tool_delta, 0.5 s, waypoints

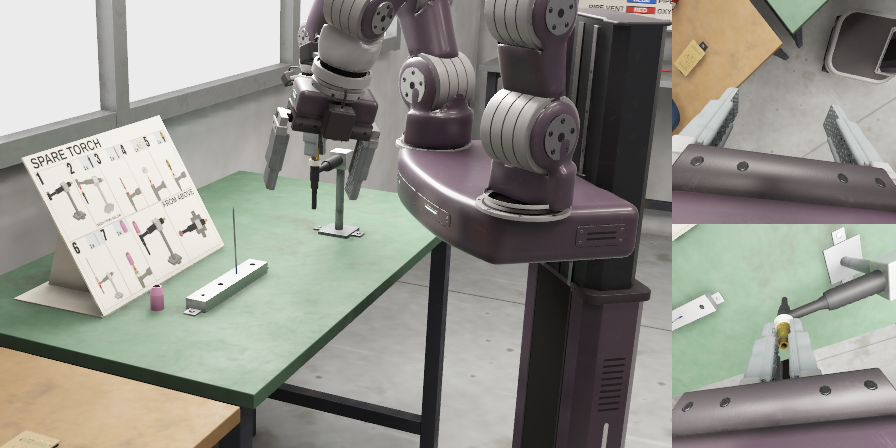R -31 449 1912, -1 100 0, 60 1 80, 15. L -21 308 1140, -22 96 18, 95 17 26, 94. Base. Camera 1445, 1 30 95, 100 -3 0

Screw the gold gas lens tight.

R500500500500500499510 L500500500 B500500500
